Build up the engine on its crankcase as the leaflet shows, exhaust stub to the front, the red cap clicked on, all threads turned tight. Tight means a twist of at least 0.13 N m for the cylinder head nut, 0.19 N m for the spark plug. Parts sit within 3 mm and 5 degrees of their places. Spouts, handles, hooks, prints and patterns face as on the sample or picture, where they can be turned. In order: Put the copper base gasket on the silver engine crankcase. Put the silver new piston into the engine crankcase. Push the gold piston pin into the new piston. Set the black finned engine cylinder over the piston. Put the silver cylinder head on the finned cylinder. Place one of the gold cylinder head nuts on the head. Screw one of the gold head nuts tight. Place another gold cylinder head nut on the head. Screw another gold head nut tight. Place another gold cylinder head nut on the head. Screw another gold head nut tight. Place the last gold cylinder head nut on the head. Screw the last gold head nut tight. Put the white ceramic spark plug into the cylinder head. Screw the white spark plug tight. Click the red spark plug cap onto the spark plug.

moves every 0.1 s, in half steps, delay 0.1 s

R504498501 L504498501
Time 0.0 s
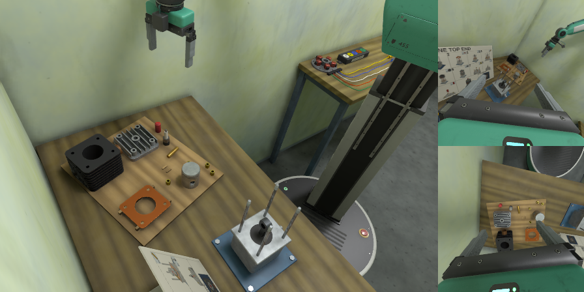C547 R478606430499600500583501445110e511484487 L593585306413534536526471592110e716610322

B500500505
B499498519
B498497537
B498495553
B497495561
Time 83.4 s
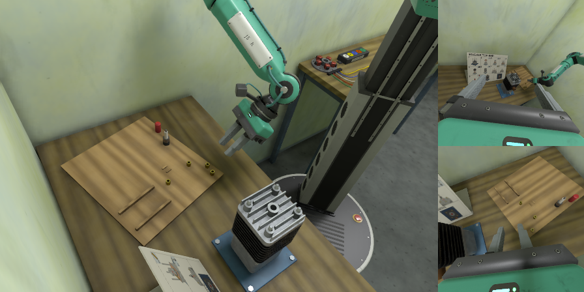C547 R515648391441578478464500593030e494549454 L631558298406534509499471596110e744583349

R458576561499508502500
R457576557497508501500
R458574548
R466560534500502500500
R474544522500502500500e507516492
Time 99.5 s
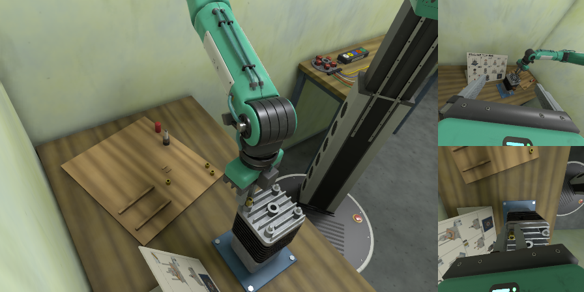C547 R525632341500600500573500568017e497555427 L631558299406534509499471596110e744583349

R525498469
R529498475
R522498491
R510498512
R494498521
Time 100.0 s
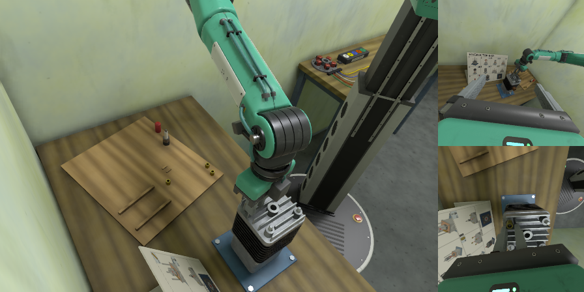C547 R531632337500600500573500568017e499558423 L631558298406534509499471596110e744583349

R483496517
R486498514
hold
hold
hold
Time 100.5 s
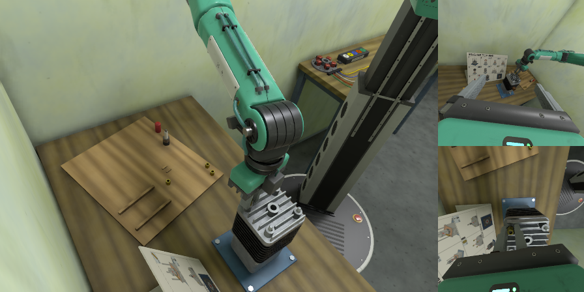C547 R528632339500600500573500568017e498556425 L631558299406534509499471596110e744583349

hold
hold
R499496515
R496496522
R489498517
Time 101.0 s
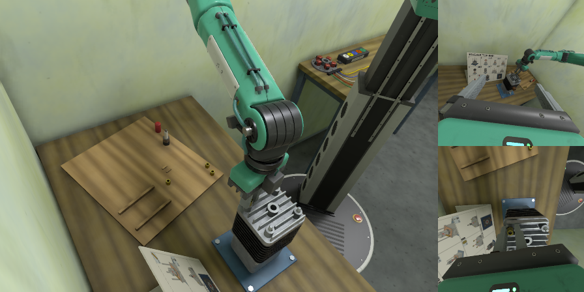C547 R527632341500600500573500568017e497556426 L631558298406534509499471596110e744583349

R486500508
R495498490e502498484
R511496472
R527498469
R530498473
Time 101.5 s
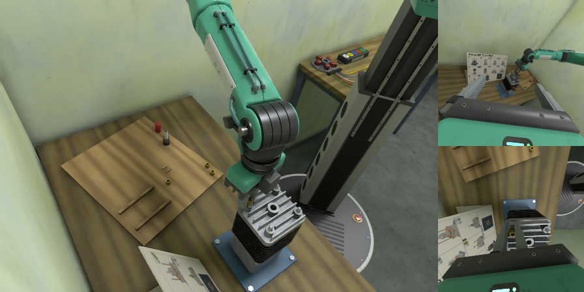C547 R527632339500600501573499568017e497555425 L631558299406534509499471596110e744583349

R522498491
R512498513
R494498521
R483496517
R484498515
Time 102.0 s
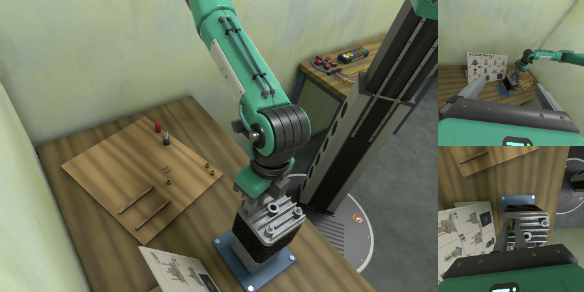C547 R529632338500600500573500568017e498556424 L631558298406534509499471596110e744583349

hold
hold
hold
hold
hold
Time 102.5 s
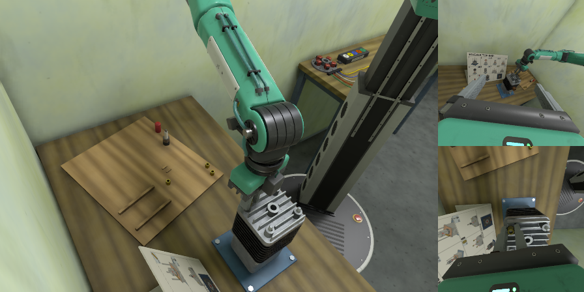C547 R528632339500600500573500568017e498556424 L631558298406534509499471596110e744583349

R501496503
R501496503
hold
R502498501
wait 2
R501498503500500500490
